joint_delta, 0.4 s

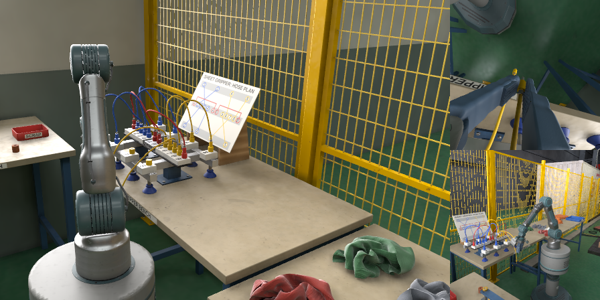R joints -80 19 120 -12 34 75, 139 466 874, 13 10 -99, -25 97 7, 12. Torso joints 83. Base. Camera -185 -1117 1599, 44 83 -34, 89 -45 4

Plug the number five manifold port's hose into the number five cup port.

R601350526604552173488 B500500500
